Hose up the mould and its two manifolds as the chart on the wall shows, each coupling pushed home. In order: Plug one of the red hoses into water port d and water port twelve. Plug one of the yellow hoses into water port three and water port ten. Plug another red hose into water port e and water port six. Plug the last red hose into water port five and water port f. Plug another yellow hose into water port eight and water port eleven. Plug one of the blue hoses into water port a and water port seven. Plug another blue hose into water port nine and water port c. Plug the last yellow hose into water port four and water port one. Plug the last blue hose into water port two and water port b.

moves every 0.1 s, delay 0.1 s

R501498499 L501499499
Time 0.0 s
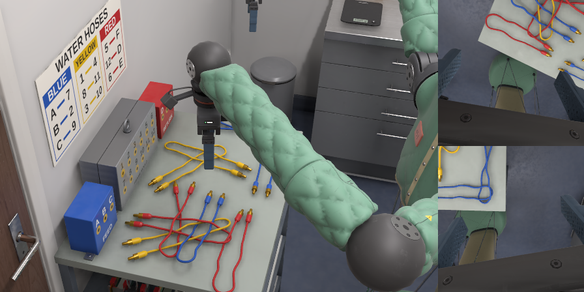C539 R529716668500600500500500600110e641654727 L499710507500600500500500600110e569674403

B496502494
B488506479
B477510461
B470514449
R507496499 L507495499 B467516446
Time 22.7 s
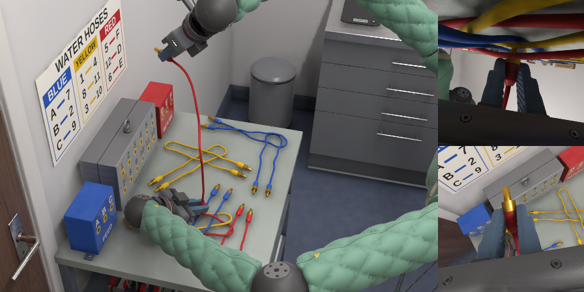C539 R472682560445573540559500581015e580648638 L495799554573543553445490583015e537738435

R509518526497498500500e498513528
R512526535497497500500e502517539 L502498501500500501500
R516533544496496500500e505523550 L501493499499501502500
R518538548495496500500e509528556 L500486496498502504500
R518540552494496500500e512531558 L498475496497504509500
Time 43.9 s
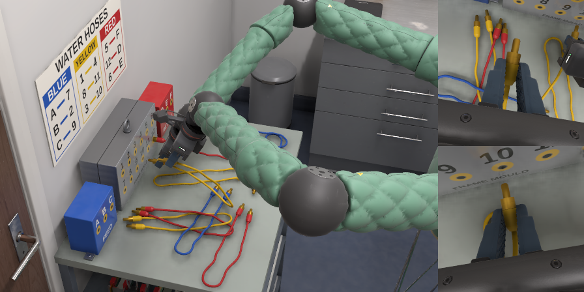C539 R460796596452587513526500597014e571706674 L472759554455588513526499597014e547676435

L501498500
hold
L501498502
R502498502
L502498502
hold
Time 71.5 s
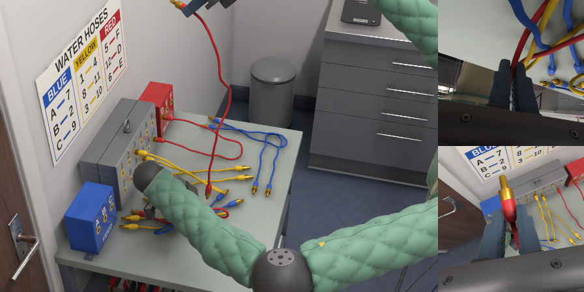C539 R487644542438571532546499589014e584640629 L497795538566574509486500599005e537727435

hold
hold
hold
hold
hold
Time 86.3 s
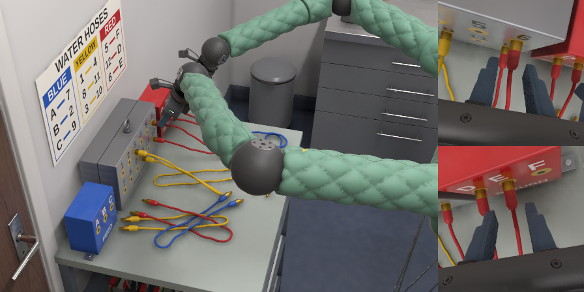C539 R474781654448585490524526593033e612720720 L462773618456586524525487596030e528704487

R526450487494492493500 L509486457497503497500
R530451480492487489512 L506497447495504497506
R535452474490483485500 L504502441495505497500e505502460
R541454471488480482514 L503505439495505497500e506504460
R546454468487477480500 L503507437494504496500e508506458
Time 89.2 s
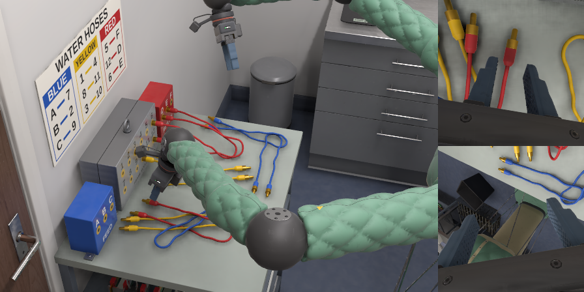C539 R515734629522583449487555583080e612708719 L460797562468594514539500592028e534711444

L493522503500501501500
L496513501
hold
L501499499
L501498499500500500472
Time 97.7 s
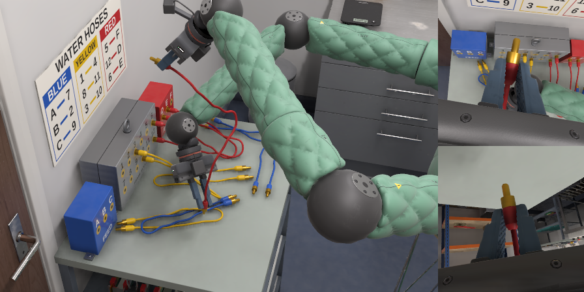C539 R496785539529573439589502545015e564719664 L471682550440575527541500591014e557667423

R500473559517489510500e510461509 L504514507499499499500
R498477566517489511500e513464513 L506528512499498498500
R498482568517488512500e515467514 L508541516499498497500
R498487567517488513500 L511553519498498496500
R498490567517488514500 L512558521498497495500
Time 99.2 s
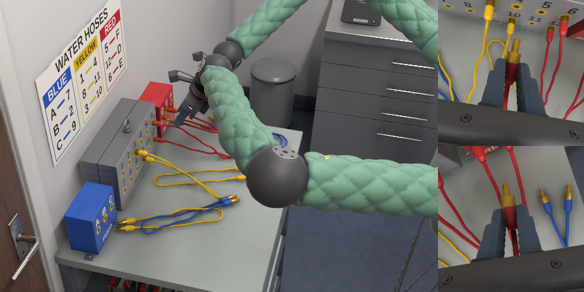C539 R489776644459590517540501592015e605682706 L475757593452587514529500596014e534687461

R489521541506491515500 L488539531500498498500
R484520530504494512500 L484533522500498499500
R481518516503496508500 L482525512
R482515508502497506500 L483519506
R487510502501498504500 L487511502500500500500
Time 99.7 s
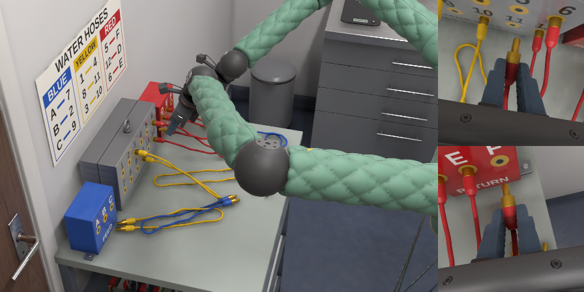C539 R481788662439577517527500596015e614697718 L467776607455589512526500597014e529699480

R492505502501499502500 L493505501
R497502500 L498500501500500500500
hold
hold
hold
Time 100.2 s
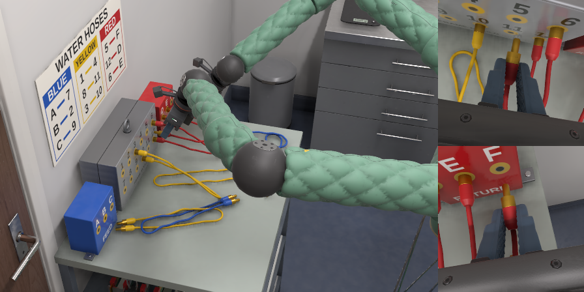C539 R478790663437575517526500596015e613701717 L464778608455589512526500597014e528702484

hold
hold
L501499498
R501498497 L500499496
hold
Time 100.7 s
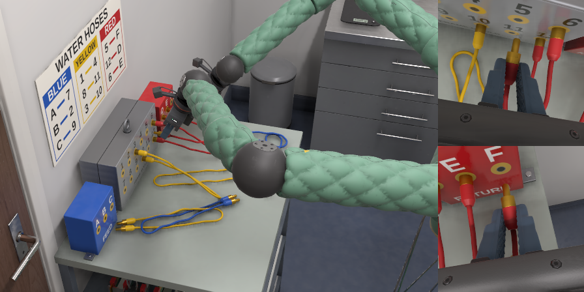C539 R478790663437576517526500597015e612701717 L463779608455589512526500597014e528702483

hold
hold
R496498500e489502493 L497498500
R491498502e488501492 L492498501
R488498502e486503491 L488498502
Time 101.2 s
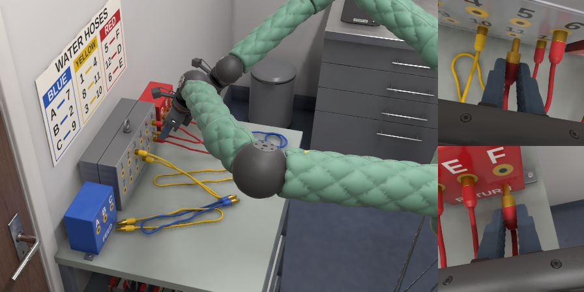C539 R477790662437576517526500597015e611701717 L462778608455589512526500597014e528702483

R488498502500499501500e486505491 L488499502
R490497502 L491498502
R494498501 L494498501
R496497499500500500500 L497497500
hold
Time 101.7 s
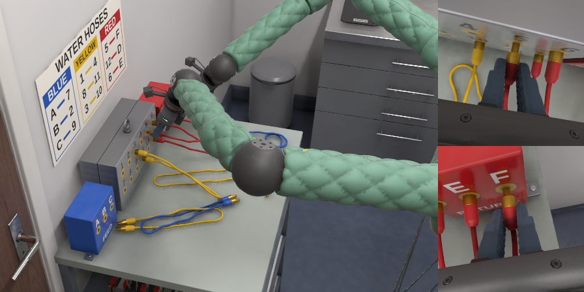C539 R472790664436575517525500597015e609700715 L457779609456589511526500597014e528704486

hold
R494498500 L495497501
R491498501 L492497502
R488498502 L490497502
R488498502 L489498502
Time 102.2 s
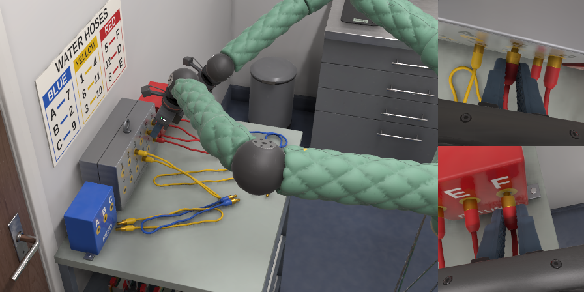C539 R470790664437576517526500597015e607700714 L456779609456589511525501597014e528704488

R485498503 L486498503
R483498503 L486498503
R483498503 L488499503
hold
hold
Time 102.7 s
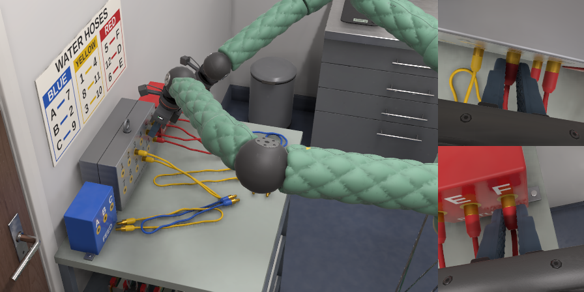C539 R469790665439577516526500597015e605701712 L454778610458590510526501597014e528706490

R495498500500500502500e496501497 L496498500501500502500
R502498498500500501500e500500500 L503498498500500501500
R504498498e501501501 L504498498
R503498498500500500515 L504498498500500500516
hold
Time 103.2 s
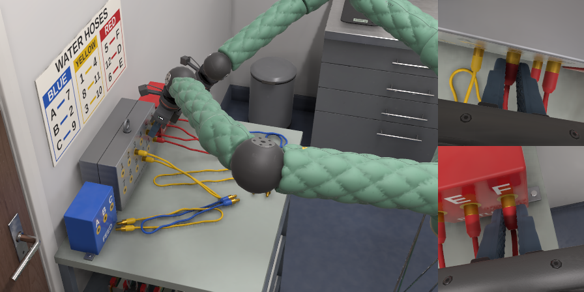C539 R469790665438577516526500597015e606700713 L454778610457590510525501597014e527704489

hold
hold
R503496498 L502496498
R505493498 L504493498
R508490497 L506488497
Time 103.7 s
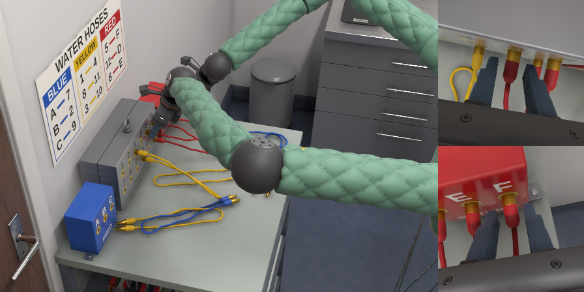C539 R470790664439577516526500597030e607699713 L455778609458590510526501597030e528704488

R513483496 L509481495
R519476494499500500503 L511475491
R525467492498500498500e512487505 L511474481501498500500
R529460491497500495510e513483504 L508478470502496501503
R533456489494499492500e516483505 L503487456503494501500
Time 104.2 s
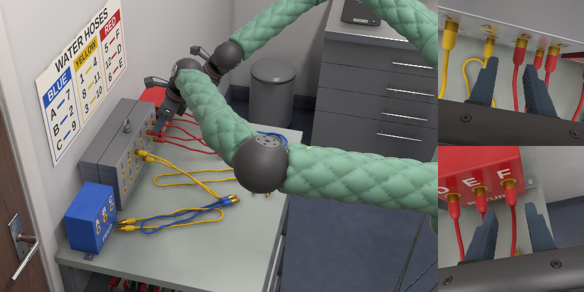C539 R479778662440579515526502597040e614695717 L460768604457590510524500597030e529698482

R538456487491499488509e519485507 L498497446504493501504
R544458486488499485500e521488508 L495504440504492501500
R550460484486498483511e522493509 L494509439504492501500e506510456
R555463483484497481500e522499510 L494514439504492501500e507513456
R557464482483496480510e519502510 L495517440504492501504e509514458
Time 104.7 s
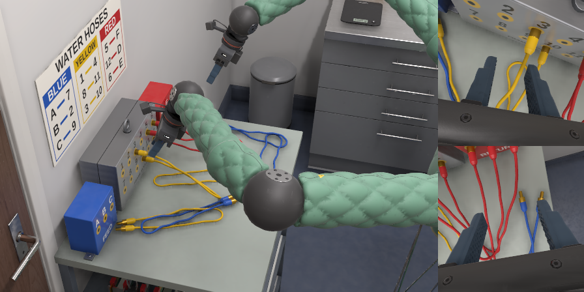C539 R502756655460592497526515596060e629686723 L458769575454588510510494599034e533697456

R559465481483494479500e517504509 L495521439503491501500
R557466481484493480508e514504507 L494523443503492502500
R552468483485494482500e511506506 L493527447503493502500
R543472485488495485500e507504504 L492528454503493501500
R532479489491495489500e502503502 L492528465502495501500
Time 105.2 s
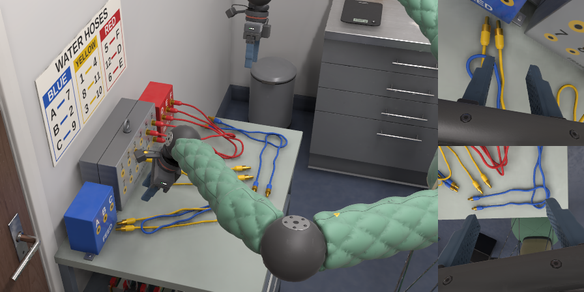C539 R528741647491595470524532592078e642687729 L455780547450586509498488599038e540704432

R520486493494496493500e498502500 L491524477501497501500
R510494496 L492518488
R504497498499500498503 L494511495500499500500
L498504499
R501498499500500500500
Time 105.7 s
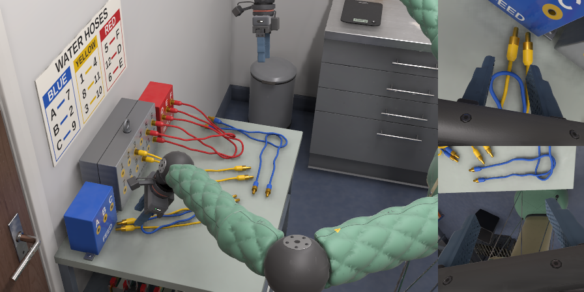C539 R538735644504592461524538590081e645688730 L450793536449586508492486599038e542711427

hold
hold
hold
R501499499 L500499499
hold
hold
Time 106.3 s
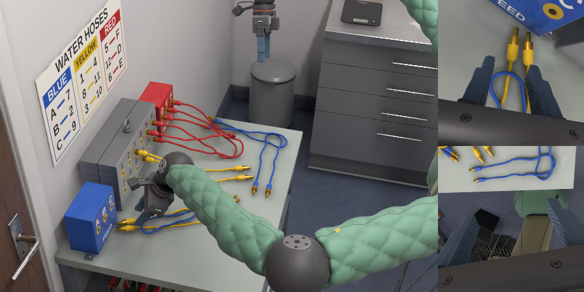C539 R538735644504592460524538590081e645688730 L450793536449585508492486599038e541711427

hold
hold
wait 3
L497506500501500498494
L492513501501499496483
L488519502501499494500
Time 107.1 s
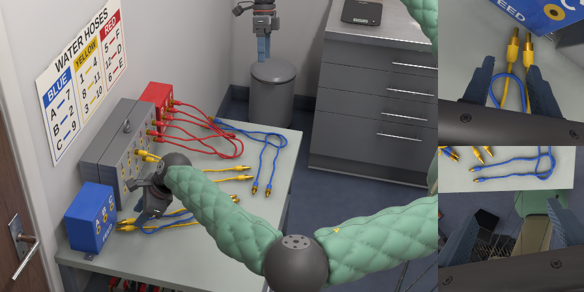C539 R538735644504592460524538590081e645688730 L449795537450586508491486599036e541712427

L487519502501499494500
L493512500
L499502499500500499500
hold
hold
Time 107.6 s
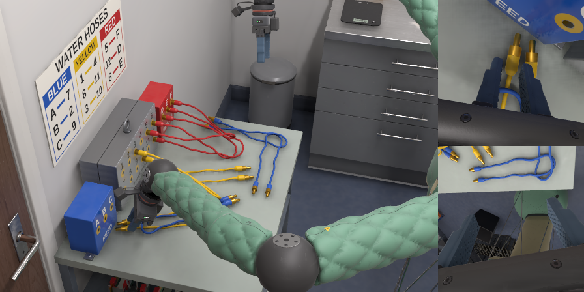C539 R538735644504592460524538590081e645688730 L444801537457590508489486598021e538716432

L501499499
L499502500
L498504500
L498504499
L499504498
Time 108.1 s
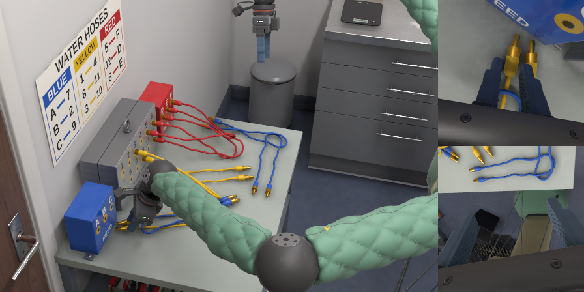C539 R538735644504592460524538590081e645688730 L444803538456590508489486598021e538716433

L499504499
L499504500
L498503500
L499503499
hold
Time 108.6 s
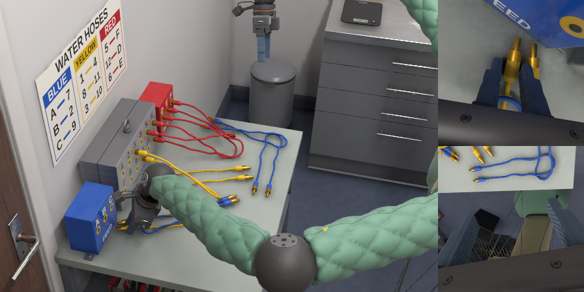C539 R538735644504592460524538590081e645688730 L442805538456590508489486598021e537718434

hold
hold
L501498499500500500479
hold
hold
hold
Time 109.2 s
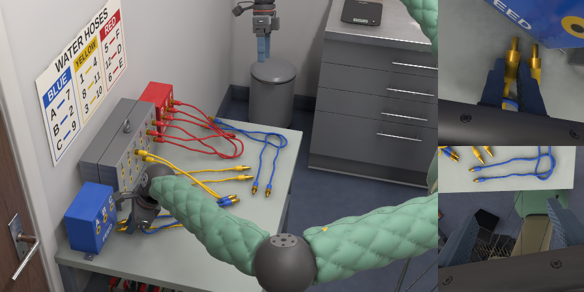C539 R538735644504592460524538590081e645688730 L442806538456590508489486598015e537718434

hold
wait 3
L499496498
L496492496
L492484494
L490477492
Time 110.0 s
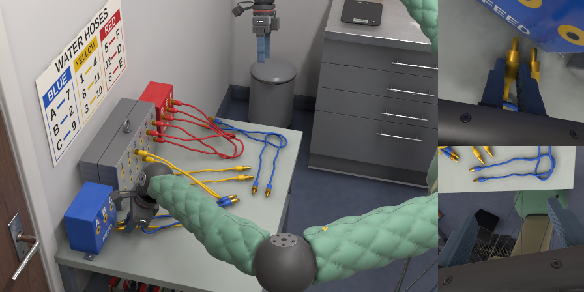C539 R538735644504592460524538590081e645688730 L441804537457590508489486598015e537718434

L492464491500500501500
L496453492499500502500e500481503
L503439497498500504500
L511433501498500505500
L520432501497500505500
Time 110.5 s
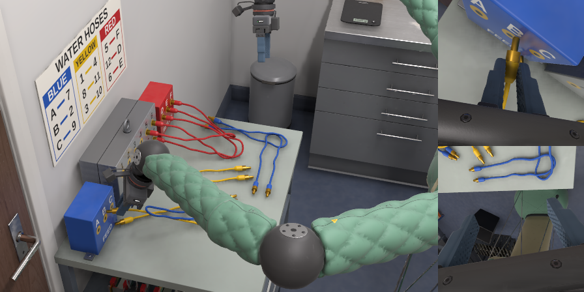C539 R538735644504592460524538590081e646688730 L440781534454589506489488599015e540708431

L524431501496499505500e507468499
L525430501496499505500e508467500
R500498498 L524428502496499505500e508467502
R498500494500501499500 L524429502497500505500e508470502
R494504487501503497500 L523429502497500505500e509470502
